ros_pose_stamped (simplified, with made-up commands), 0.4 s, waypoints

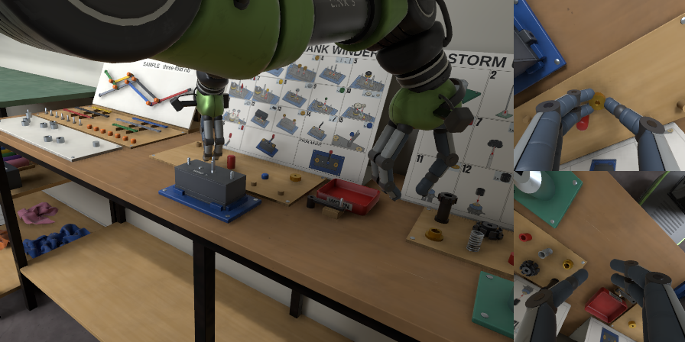R 450 -334 109, 0 0 -100, -68 73 0, 31, tips 0 -25 145, 12 23 146, -12 23 146. L 525 103 40, 0 0 -100, 57 82 1, 12, tips 0 15 145, 12 -15 146, -12 -14 146. Base. Camera -50 -405 302, 78 51 -37, 56 -82 5
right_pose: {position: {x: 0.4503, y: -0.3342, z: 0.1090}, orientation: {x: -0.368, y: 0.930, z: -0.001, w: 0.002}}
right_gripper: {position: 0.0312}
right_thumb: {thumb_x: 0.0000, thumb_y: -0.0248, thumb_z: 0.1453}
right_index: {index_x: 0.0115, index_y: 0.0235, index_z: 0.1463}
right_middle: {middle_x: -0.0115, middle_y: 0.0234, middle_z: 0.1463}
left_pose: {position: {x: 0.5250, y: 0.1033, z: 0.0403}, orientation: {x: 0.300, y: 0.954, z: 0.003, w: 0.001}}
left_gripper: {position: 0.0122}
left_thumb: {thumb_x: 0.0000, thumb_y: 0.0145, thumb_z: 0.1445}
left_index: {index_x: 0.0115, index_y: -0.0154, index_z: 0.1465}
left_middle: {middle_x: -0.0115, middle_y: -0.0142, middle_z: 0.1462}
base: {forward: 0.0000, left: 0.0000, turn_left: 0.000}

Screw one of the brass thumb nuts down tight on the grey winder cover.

right_pose: {position: {x: 0.4499, y: -0.3344, z: 0.1090}, orientation: {x: -0.368, y: 0.930, z: -0.001, w: 0.003}}
right_thumb: {thumb_x: 0.0000, thumb_y: -0.0250, thumb_z: 0.1453}
right_index: {index_x: 0.0115, index_y: 0.0234, index_z: 0.1463}
right_middle: {middle_x: -0.0115, middle_y: 0.0234, middle_z: 0.1462}
left_pose: {position: {x: 0.4869, y: 0.0472, z: 0.0840}, orientation: {x: 0.292, y: 0.956, z: 0.003, w: 0.001}}
left_gripper: {position: 0.0000}
left_thumb: {thumb_x: 0.0000, thumb_y: 0.0018, thumb_z: 0.1397}
left_index: {index_x: 0.0115, index_y: -0.0038, index_z: 0.1418}
left_middle: {middle_x: -0.0115, middle_y: -0.0039, middle_z: 0.1422}
base: {forward: -0.0001, left: 0.0001, turn_left: 0.000}
